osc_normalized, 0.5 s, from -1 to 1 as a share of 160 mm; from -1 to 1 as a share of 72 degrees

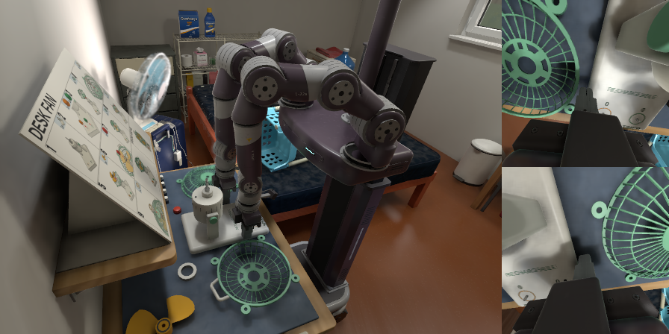R 364 -89 40, -1 0 -100, -1 -100 0, 0. L 354 102 55, -1 0 -100, 0 -100 0, 0. Base. Camera 605 650 754, -34 -74 -58, -93 37 6

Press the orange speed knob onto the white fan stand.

[0.000, 0.000, 0.000, 0.000, 0.000, 0.000, 1.00, 0.014, 0.165, -0.031, 0.000, 0.000, 0.000, 0.89, 0.000, 0.000, 0.000]
